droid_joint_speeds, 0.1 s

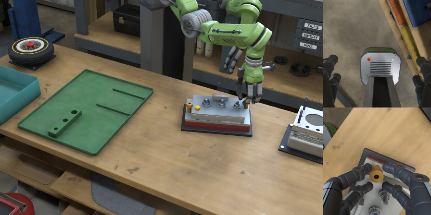R joints -5 38 9 63 125 141 145, 632 -152 92, 1 0 -100, 97 -26 1, 17, tips 19 -15 147, 18 17 147, -18 16 146, -18 -15 146. L joints -26 -30 64 76 124 143 -120, 386 46 54, 0 0 -100, 0 -100 0, 126, tips 18 74 147, 18 -74 147, -18 -74 147, -18 74 147. Torso joints 731. Base. Camera 1515 -1117 984, -67 44 -60, 54 84 2

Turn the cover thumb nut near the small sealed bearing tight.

[0.00, -0.10, 0.23, -0.15, 0.05, -0.07, -1.97, 0.87, 0.000, 0.000, 0.000, 0.000, 0.000, 0.000, 0.000, 0.000, 0.000, 0.000, 0.000, 0.000, 0.00, 0.00, 0.00, 0.00, 0.00, 0.00, 0.00, 0.00, 0.000, 0.000, 0.000, 0.000, 0.000, 0.000, 0.000, 0.000, 0.000, 0.000, 0.000, 0.000, 0.000, 0.000, 0.000, 0.00]
